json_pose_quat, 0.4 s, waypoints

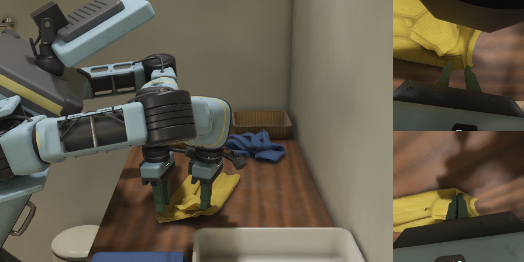R 494 -61 49, -7 5 -100, -42 -91 -2, 2. L 391 -28 42, 9 0 -100, -41 -91 -4, 30. Base. Camera 329 -1363 649, 11 95 -30, 99 -12 -2
{"right": {"position": [0.494, -0.061, 0.049], "rotation": [0.018, -0.976, 0.213, 0.040], "gripper": 0.002}, "left": {"position": [0.391, -0.028, 0.042], "rotation": [0.012, -0.976, 0.213, -0.042], "gripper": 0.030}, "base": [0.000, 0.000, 0.000]}

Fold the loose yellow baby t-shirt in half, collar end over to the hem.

{"right": {"gripper": 0.000}, "left": {"position": [0.393, -0.032, 0.022], "rotation": [0.021, -0.976, 0.213, -0.040], "gripper": 0.033}}
